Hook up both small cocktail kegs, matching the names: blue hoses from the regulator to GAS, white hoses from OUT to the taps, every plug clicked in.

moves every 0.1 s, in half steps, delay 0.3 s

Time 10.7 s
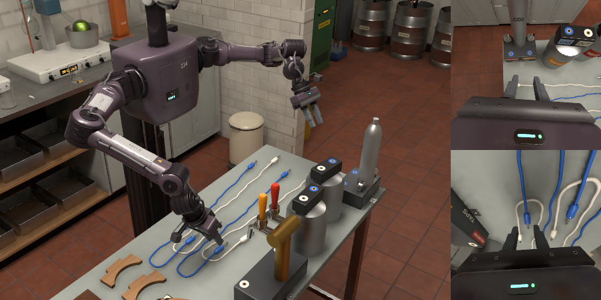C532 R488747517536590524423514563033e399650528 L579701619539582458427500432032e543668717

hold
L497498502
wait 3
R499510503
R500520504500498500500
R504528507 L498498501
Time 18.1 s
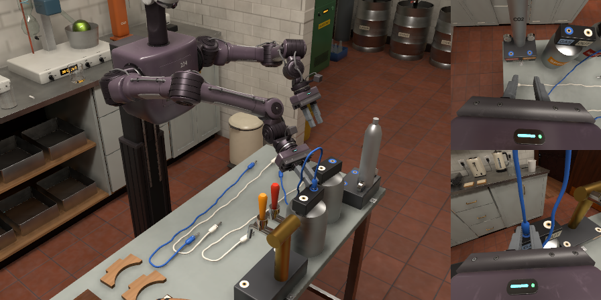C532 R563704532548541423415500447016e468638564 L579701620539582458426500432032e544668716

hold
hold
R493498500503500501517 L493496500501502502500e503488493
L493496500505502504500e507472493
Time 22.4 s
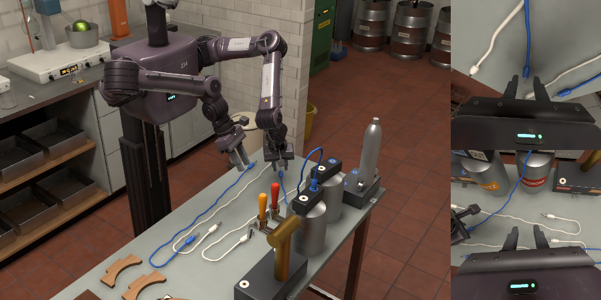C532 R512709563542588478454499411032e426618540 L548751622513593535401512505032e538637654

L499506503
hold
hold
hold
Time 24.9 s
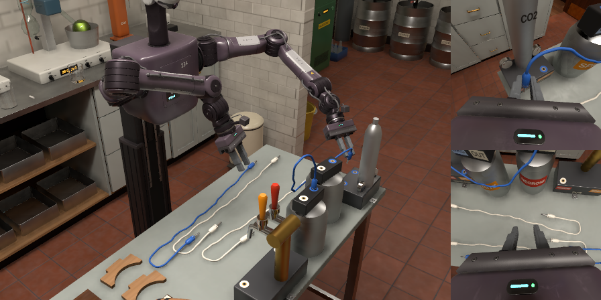C532 R512709563542588478454499411032e426618540 L612728609529559425405505468016e546654714

L505504492481496496500
L498502494489498498500
L495502496494500499500
L496500498497500499500
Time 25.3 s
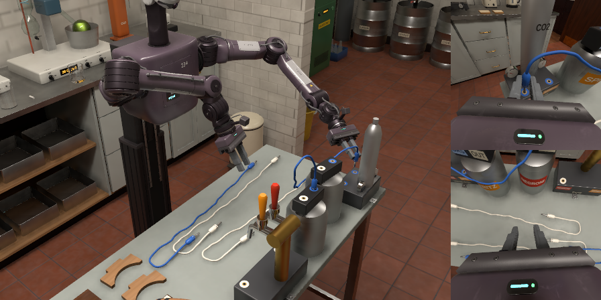C532 R512709563542588478454499411032e426618540 L616729607535539415407501463016e545662715

hold
hold
hold
hold
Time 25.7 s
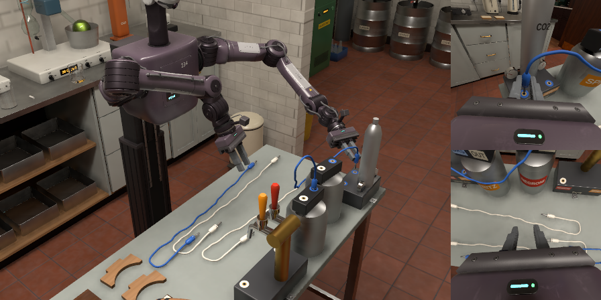C532 R512709563542588478454499411032e426618540 L616730606535535413407500462016e545665714

L497496499
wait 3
L496504498
L498510497
L499514498
L497516499
L497520499
L497522499
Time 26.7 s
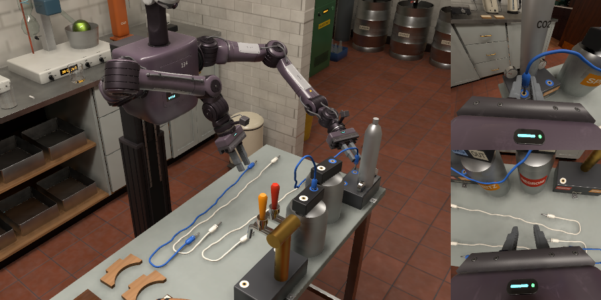C532 R512709563542588478454499411032e426618540 L616731606535535413407500462016e545666713

L496530500
L496538500
L496556500501500502500e502528466
L497560499
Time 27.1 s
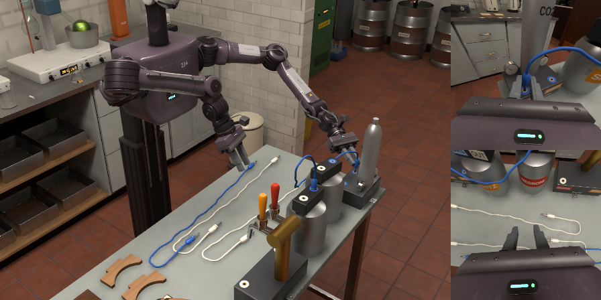C532 R512709563542588478454499411032e426618540 L617736606535535413407500462016e545668711

L497566502
L497572502
hold
L497550502
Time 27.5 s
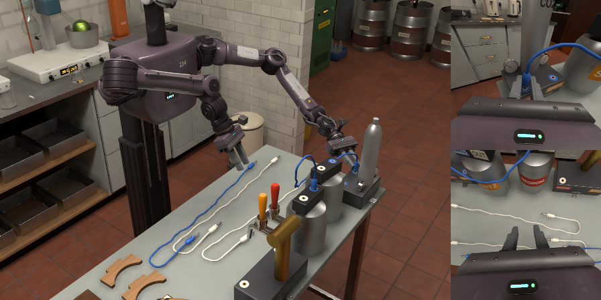C532 R511709564542588478454499411032e427618540 L617738606536529411407501462016e545673707

L497534502
L497520502
L497506502
L497492502
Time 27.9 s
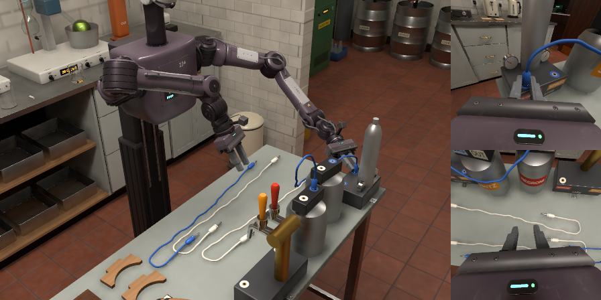C532 R511709563542588478454499411032e427618540 L617741606536529411407500462015e545675705

L496488500
hold
hold
hold
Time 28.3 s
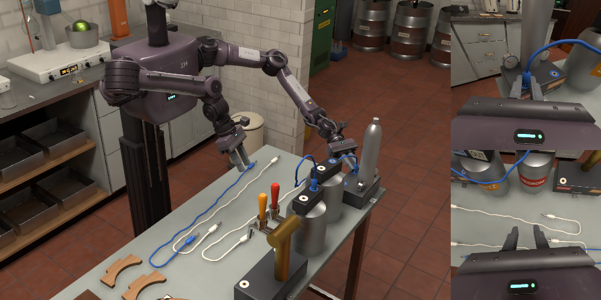C532 R512709563542588478454499411032e427618540 L617741606535533412407500463015e545672707

L494494502500500500500
hold
hold
hold
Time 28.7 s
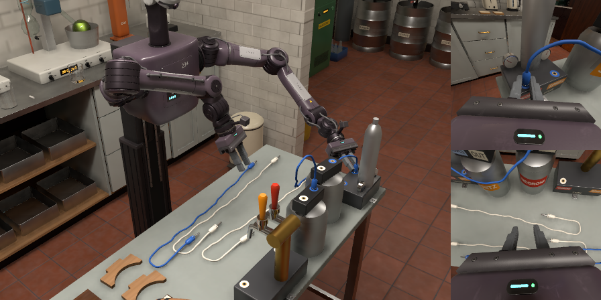C532 R512709563542588478454499411032e426618540 L617741606535534413407500463015e546671708

R497496499505508504500 L494494502500500500517
R498496497511516507500
R501504490515524509500
R504516483519530512500
R506528475523536514500
R507536470525542513500
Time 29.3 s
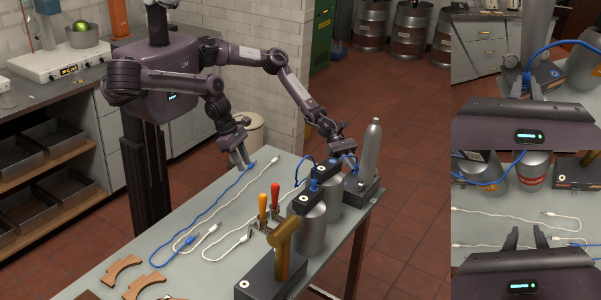C532 R512709563538590479449502414032e427618540 L617741606535534413407500462015e546671708

R507540467525544510500
R505540466524544508500 L496500500
R499538465523544507500 L492492514504496500500
R497538466524546504500 L488482529508494502500
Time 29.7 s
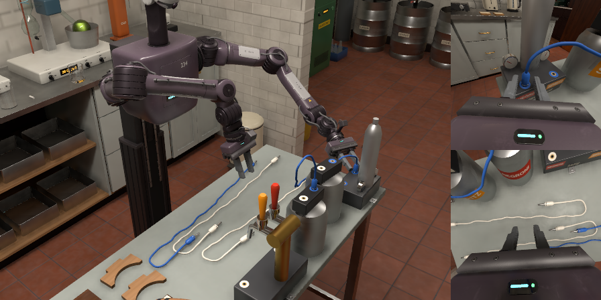C532 R514714558524596486427509432032e432623540 L616741606535534413407500462032e545671708

R495538465523546502500e500534488 L483472537513490506500
R494536464522546500500 L480470536517486508500
R492534465521546499500 L478462533522482512500
R489534464521546499500 L478454528527478516500
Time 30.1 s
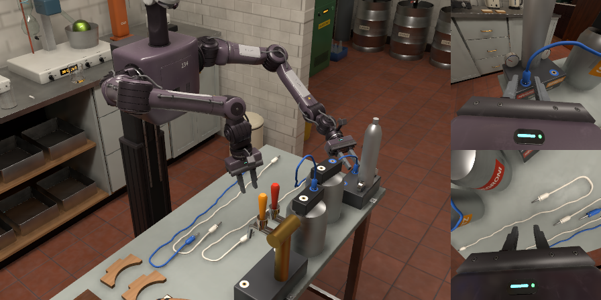C532 R515724550516599498408515464032e434631537 L616739609537537415408500460032e545668712

R487532465519548497500 L479452523530478517500
R486532466518548495500 L480456517529476520500
R486530466517548494500 L477460512528476522500
R485528469515548493500 L473464510527476523500
